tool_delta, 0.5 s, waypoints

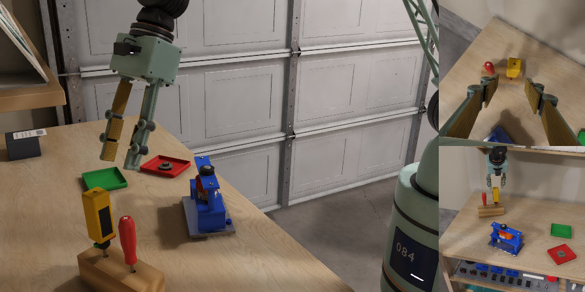R -203 336 799, -26 91 -32, -78 0 63, 64. Camera 1482, 0 37 93, 100 0 0

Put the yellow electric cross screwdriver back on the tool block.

done
